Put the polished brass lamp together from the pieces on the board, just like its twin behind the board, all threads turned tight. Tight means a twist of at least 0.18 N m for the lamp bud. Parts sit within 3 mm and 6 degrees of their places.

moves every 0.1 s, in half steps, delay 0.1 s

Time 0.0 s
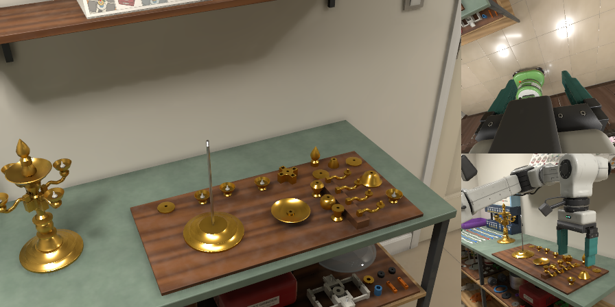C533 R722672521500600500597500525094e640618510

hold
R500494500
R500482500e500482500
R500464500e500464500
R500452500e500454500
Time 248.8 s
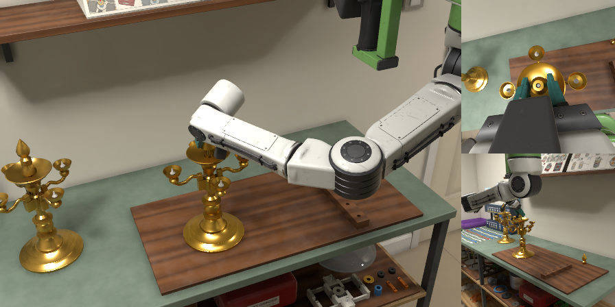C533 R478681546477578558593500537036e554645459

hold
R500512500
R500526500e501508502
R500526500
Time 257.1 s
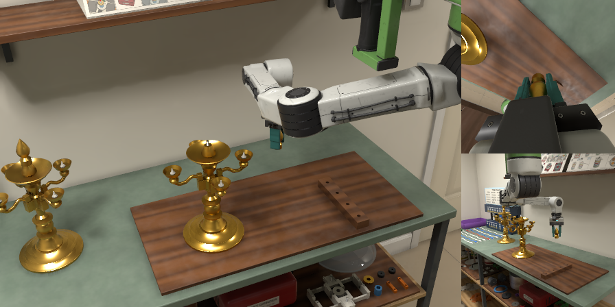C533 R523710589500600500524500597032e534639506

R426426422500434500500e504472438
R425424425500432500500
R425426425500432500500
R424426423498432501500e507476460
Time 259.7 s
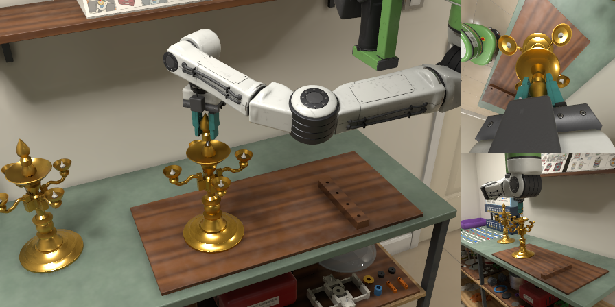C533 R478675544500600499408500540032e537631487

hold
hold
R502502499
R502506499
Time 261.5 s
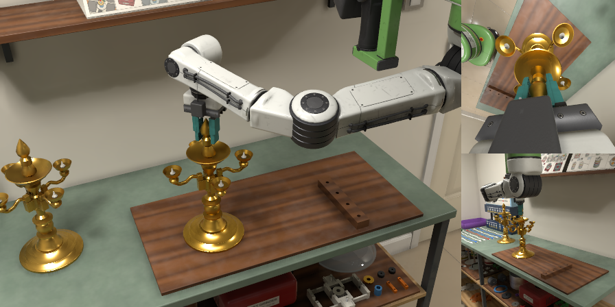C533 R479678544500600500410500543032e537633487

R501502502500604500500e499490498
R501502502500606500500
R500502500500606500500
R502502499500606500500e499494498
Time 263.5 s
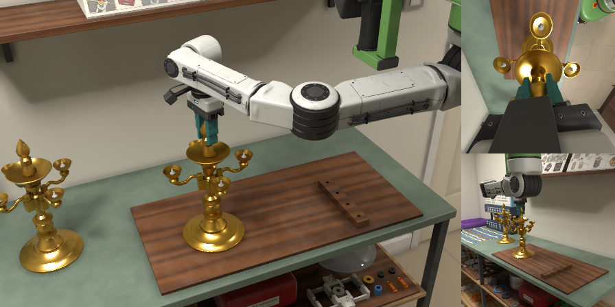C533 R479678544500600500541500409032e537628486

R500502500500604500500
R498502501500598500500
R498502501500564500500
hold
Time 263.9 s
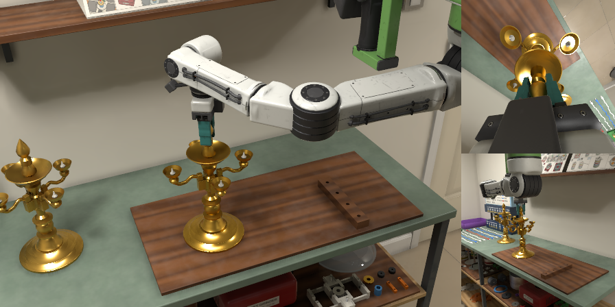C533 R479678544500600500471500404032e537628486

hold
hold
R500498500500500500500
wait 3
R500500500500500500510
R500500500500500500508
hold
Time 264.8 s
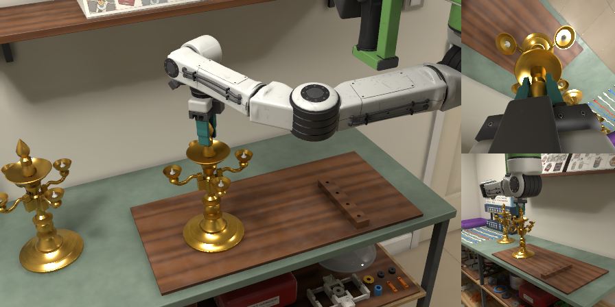C533 R479678544500600500466500406032e537628486

hold
hold
hold
R500500500500482500500
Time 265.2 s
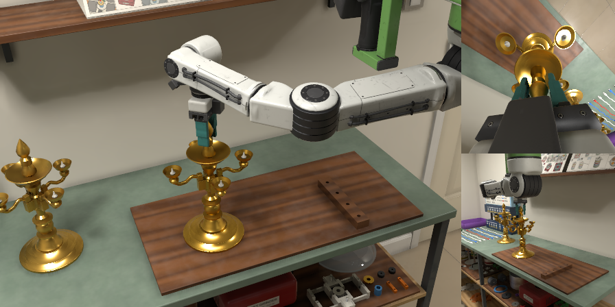C533 R479679544500600500466500406040e537629486

R500502500500442500500
R500502500500408500500
R501500502500394500500e502506499
R500500500500392500500
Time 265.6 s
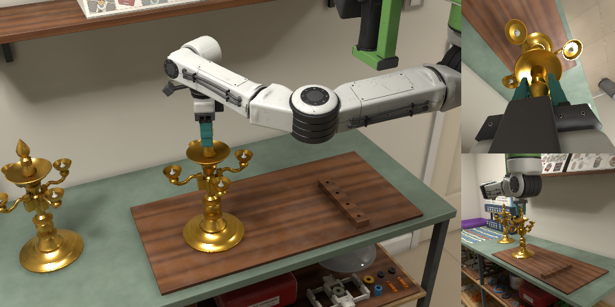C533 R479679544500600500523500403040e537630486

R500500500500392500500
R500500500500392500500e499504503
R500498500500392500500
R502498499500392500500
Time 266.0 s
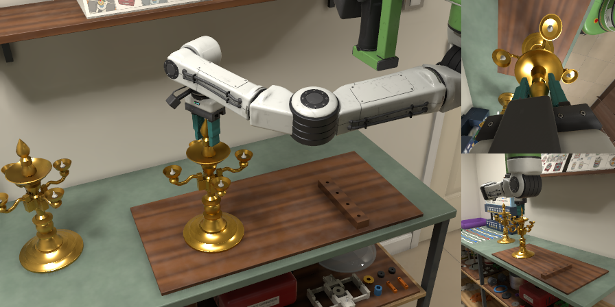C533 R479679544500600500585500448040e537631487

R502500499500390500500e500506500
R500500500500390500500
R500498500500392500500
R500500500500392500500e498506505
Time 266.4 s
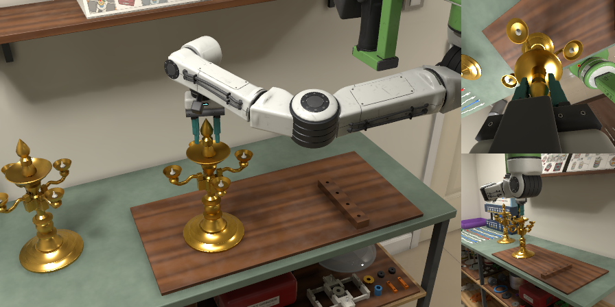C533 R479679544500600501597500525040e537633487

R500500500500392500500
R500498500500392500500
R502500499500392500500e498508505
R502500499499392498500
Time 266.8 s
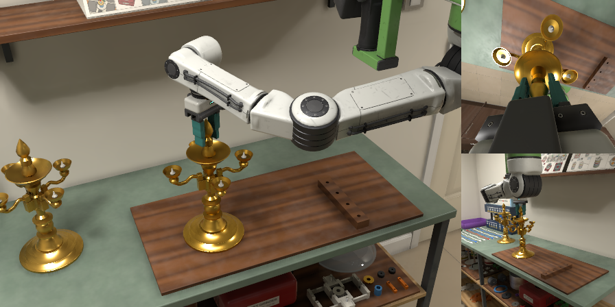C533 R479679544500600500550500587040e537635487

R502498499500392500500
R500500500500392500500e500510504
R501500502500392500500
R500500500500392500500e500508504
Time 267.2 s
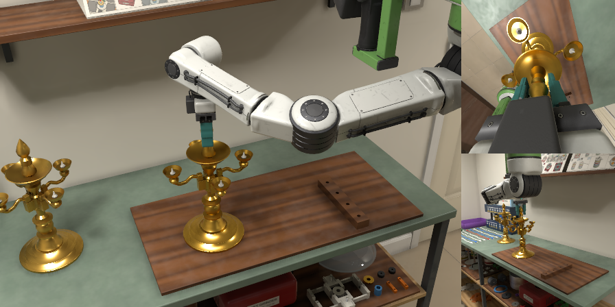C533 R479679544500600500473500596040e537637488

R500498500500392500500e501496497
R500498500500392500500e498486496
R500498500500392500500
R502500499500392500500
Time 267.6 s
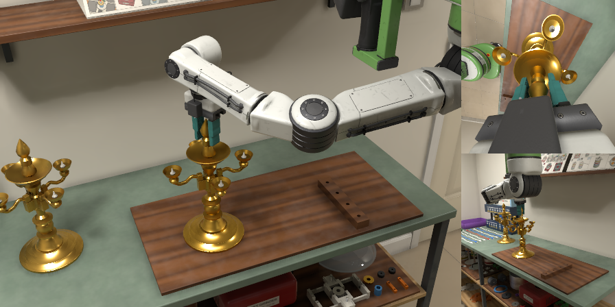C533 R478679544500600500412500548040e537637488

R502500499500390500500e502514504
R500500500500390500500
R500500500500392500500e502510504
R501500502500408500500
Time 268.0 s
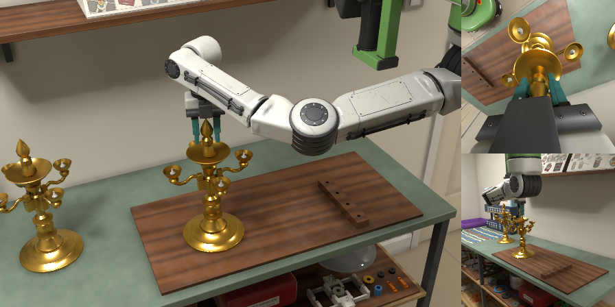C533 R479679544500600500404500471040e537639489

R500498500500450500500
R500500500500484500500
hold
hold
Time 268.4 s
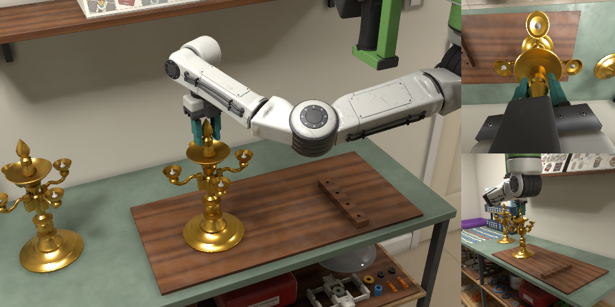C533 R479679544500600500414500450040e537640490

R502498499500502500460
hold
hold
hold
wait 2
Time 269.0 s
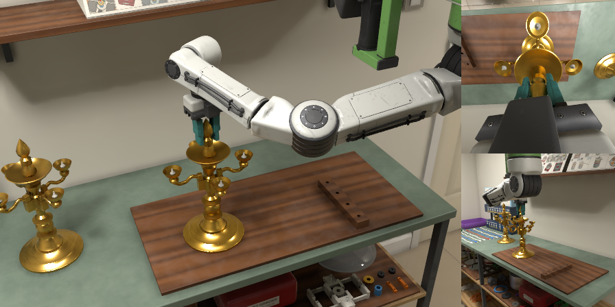C533 R479679544500600500413500450033e538640490

R500500500500502500500
R500500500500534500500
R500500500500578500500e500488494
R500500500500602500500
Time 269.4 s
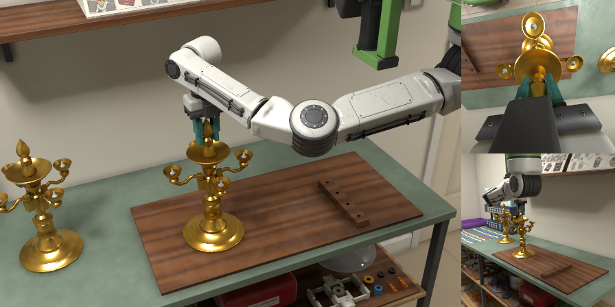C533 R479679544500600500403500475033e537639489

R500500500500606500500
R500500500500608500500e500490496
R500500500500608500500
R500500500500608500500e501488493
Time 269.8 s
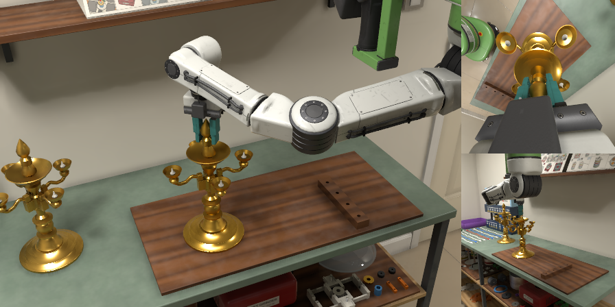C533 R479679544500600500414500551033e537637488

R500500500500608500500
R500500500500608500500
R500500500500608500500e500488496
R500500500500608500500
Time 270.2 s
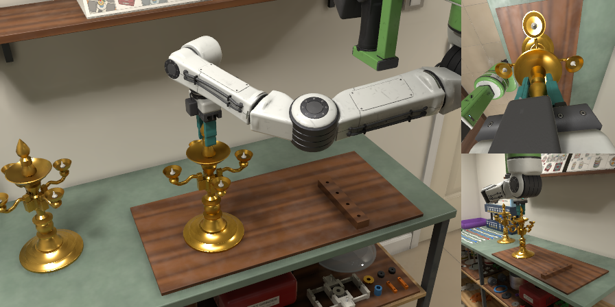C533 R479679544500600500476500597033e537635487

R500500500500608500500
R500500500500608500500e500490496
R500500500500608500500
R500500500500606500500
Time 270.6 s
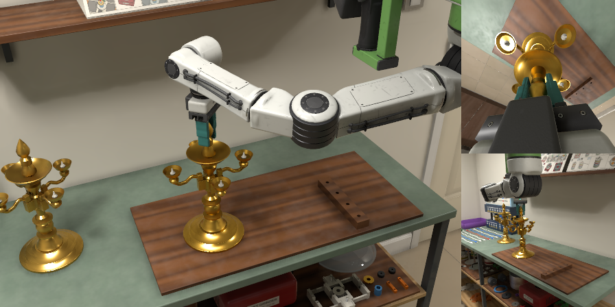C533 R479679544500600500552500585033e537633487

R500500500500606500500e499490498
R500500500500608500500
R500500500500608500500
R500500500500608500500
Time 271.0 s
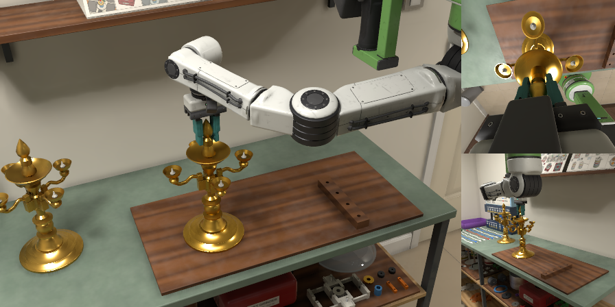C533 R479679544500600500597500523033e537631486

R500500500500608500500e499490498
R500500500500608500500
R500500500500608500500
R500500500500608500500e501492497
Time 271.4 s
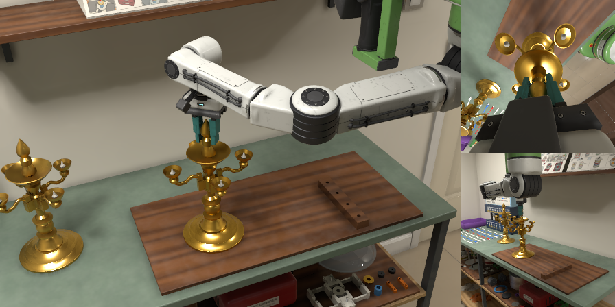C533 R479679544500600500585500447033e537630486

R500500500500608500500
R500500500500608500500
R500500500500608500500
R500500500500608500500e501490497
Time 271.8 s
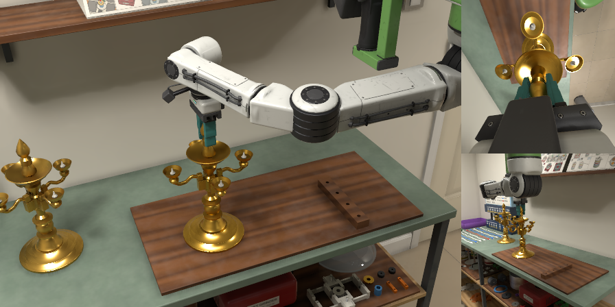C533 R479679544500600500522500402033e537629486

R500500500500604500500
R500500500500572500500
R500500500500532500500
hold
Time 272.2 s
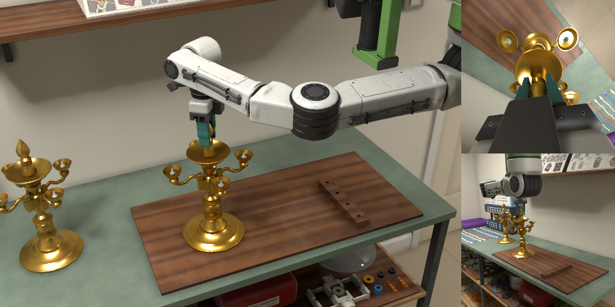C533 R479679544500600500470500405033e537628486

hold
R500500500500498500510
R500500500500498500508
hold
hold
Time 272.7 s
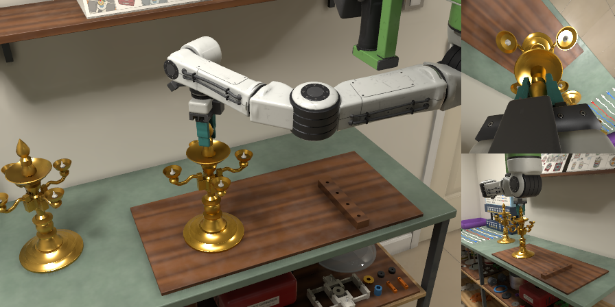C533 R479679544500600500470500405040e537628486

R500498500500498500500
R500498500500466500500
R500498500500422500500
R502500499500398500500e501502497
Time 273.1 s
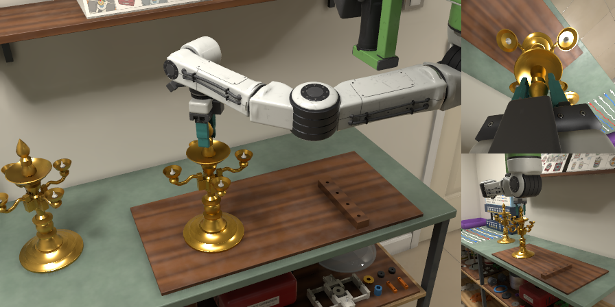C533 R478679544500600500487500401041e537629486

R502500499498394501500
R500500500498392501500
R501500502500392500500e499502503
R500500500500392500500
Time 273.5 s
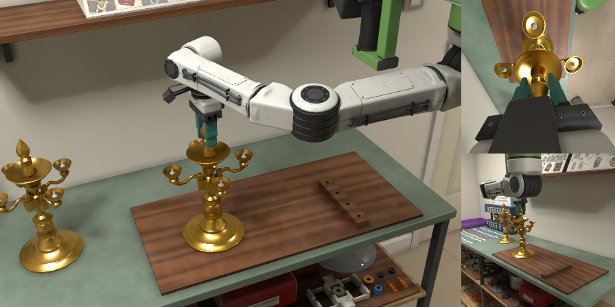C533 R479679544500600500561500421041e537629486

R502498499500392500500
R503500501500392500500
R500500500500392500500e502506499
R500498500500392500500
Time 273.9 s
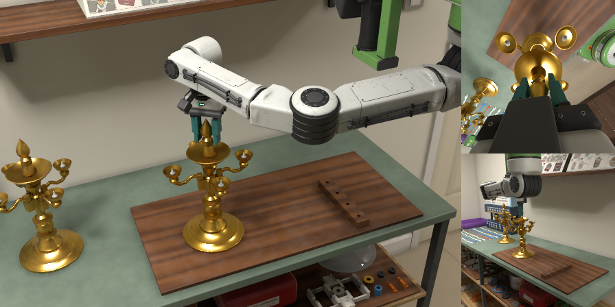C533 R479679544500600500599500488041e537631486

R500498500500392500500
R500500500500392500500e502506499
R500500500500392500500
R502498499500392500500
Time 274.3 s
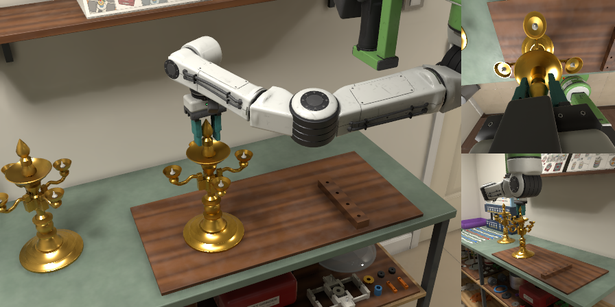C533 R479679544500600500578500563041e537632487

R502500499500394500500e499506503
R499500498500394500500
R499498498500392500500
R501500502500392500500e501506502
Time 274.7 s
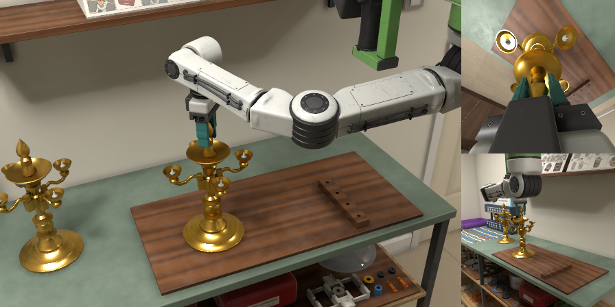C533 R479679544500600500511500599041e537634487

R501500502500392500500
R500498500500392500500
R502500499500392500500e501510502
R500500500500392500500
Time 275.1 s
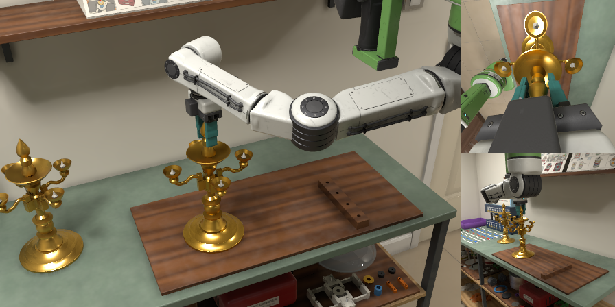C533 R479679544500600500437500577041e537636488

R500500500500392500500
R500500500500392500500e503510501
R502500499500392500500
R500498500500392500500
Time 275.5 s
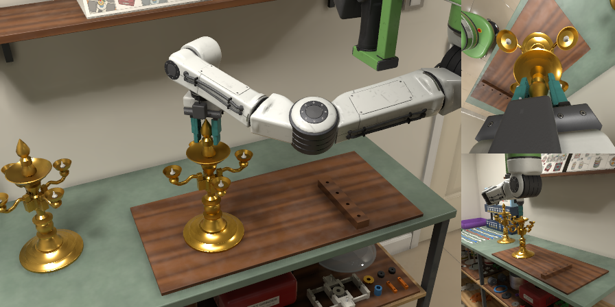C533 R479679544500600500400500509041e537638489

R501500502500396500500e502510504
R500500500500428500500
hold
R500498500500494500500
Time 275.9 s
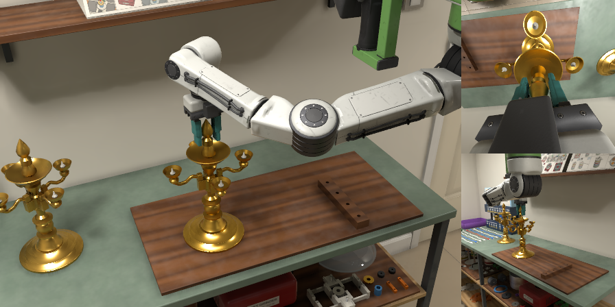C533 R479679544500600500413500450041e537640489

hold
hold
R502500499500500500460
hold
hold
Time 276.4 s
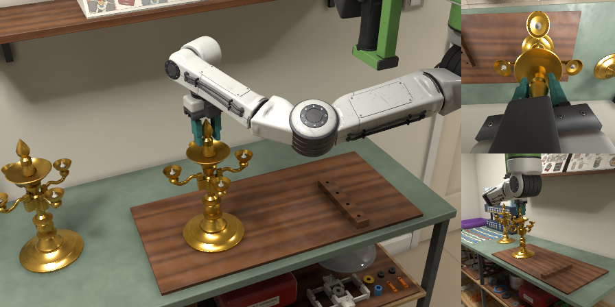C533 R479679544500600500414500449041e538640489

hold
hold
hold
R500498500500518500500
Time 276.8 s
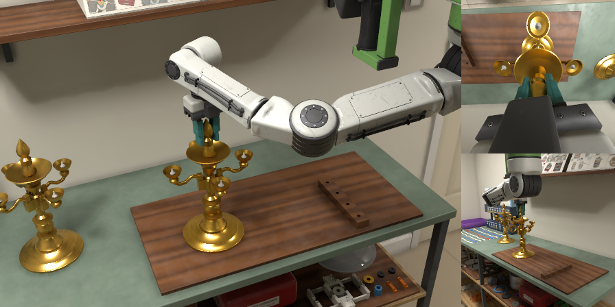C533 R479679544500600500414500449032e538640489

R500498500500558500500
R500500500500592500500
R500500500500606500500e500486494
R500500500500608500500
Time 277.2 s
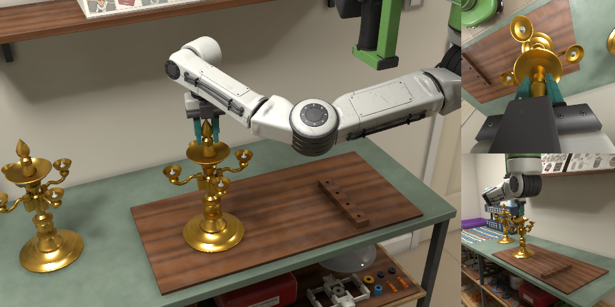C533 R479679544500600500400500504032e537638489

R500500500500608500500
R500498500500608500500e501486493
R500500500500608500500
R500500500500606500500
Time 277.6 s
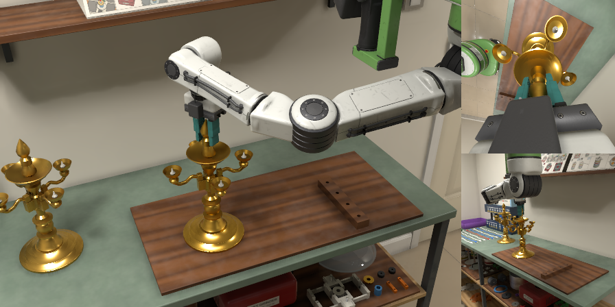C533 R479679544500600500433500574032e537636488

R500500500500606500500e500490496
R500500500500608500500
R500500500500608500500
R500500500500608500500e500488496
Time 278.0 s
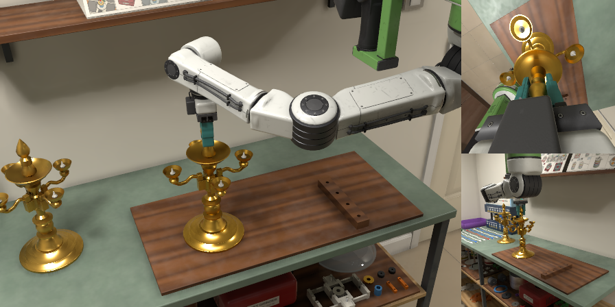C533 R479679544500600500505500600032e537634487

R500500500500608500500
R500500500500608500500
R500500500500608500500
R500500500500608500500e499490498
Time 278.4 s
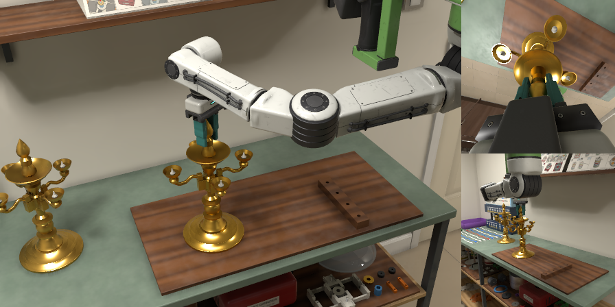C533 R479679544500600500574500567032e537633487

R500500500500608500500
R500500500500608500500
R500500500500608500500e499490498
R500500500500608500500
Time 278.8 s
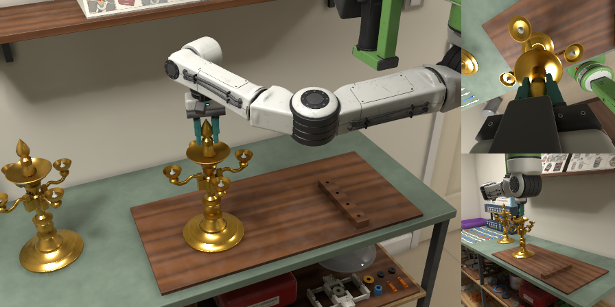C533 R479679544500600500600500494032e537631486

R500500500500608500500
R500500500500608500500
R500500500500608500500e498490501
R500500500500608500500
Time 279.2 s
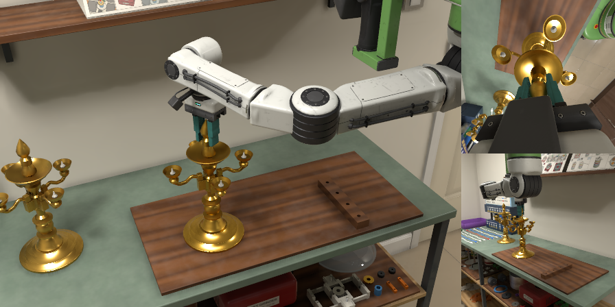C533 R479679544500600500566500425032e537629486

R500500500500608500500
R500500500500608500500
R500500500500608500500e501490497
R500500500500592500500
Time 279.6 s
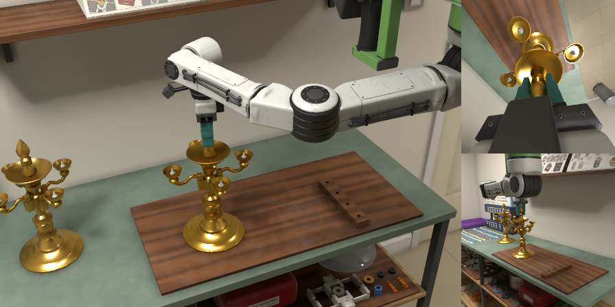C533 R479679544500600500492500400032e537628486

R500500500500552500500
hold
hold
R500498500500500500510
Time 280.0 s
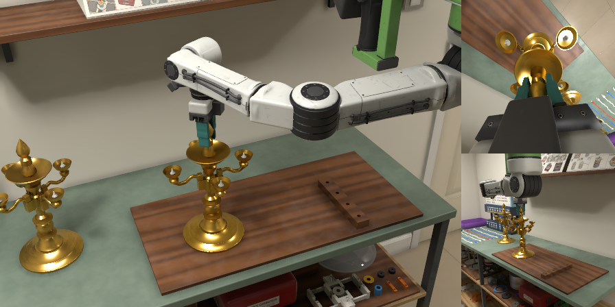C533 R479680544500600500470500405032e537628486

R500498500500500500508
hold
hold
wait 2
R502500499500496500500
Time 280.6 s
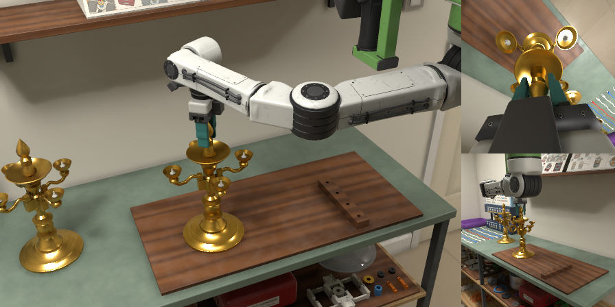C533 R479679544500600500470500405040e537628486

R502500499500464500500
R500500500500422500500
R500500500500398500500e500502500
R501500502500394500500
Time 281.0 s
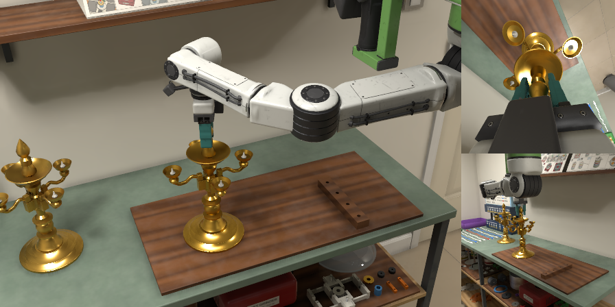C533 R479680544500600500517500401040e537629486

R502498499500392500500
R500498500500392500500
R500500500499392498500e501502502
R501500502500392500500
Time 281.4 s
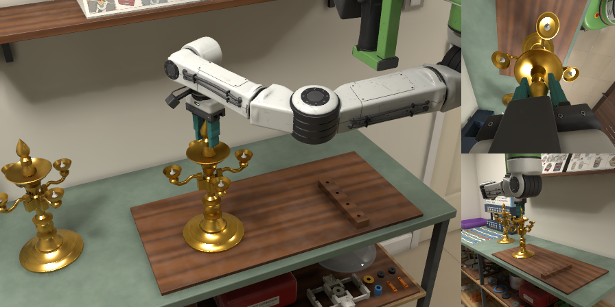C533 R479679544500600500582500442040e537630486

R500500500500392500500
R502500499500392500500e500504500
R502498499500394500500
R500498500500394500500
